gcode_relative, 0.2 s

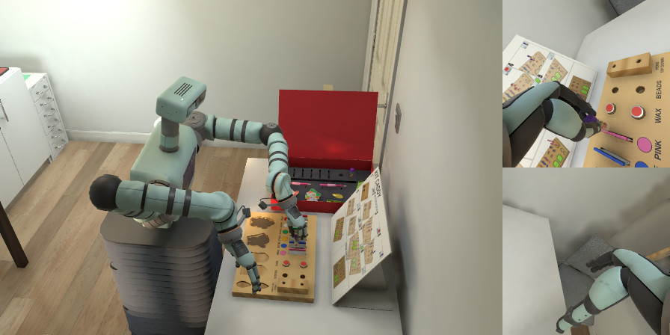R 400 -473 299, 0 0 -100, 64 -77 0, 81, tips 13 -10 103, 18 89 104, 3 90 105. L 513 -131 119, 0 1 -100, -78 63 1, 9, tips 13 -27 104, 18 -48 106, 3 -47 105. Base. Camera 562 -1288 1266, -13 80 -59, 99 14 -4

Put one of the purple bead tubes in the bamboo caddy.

T2 G91 G1 X-14.0 Y-44.8 Z-6.2 A-0.2 B0.1 C-6.7 S0.0
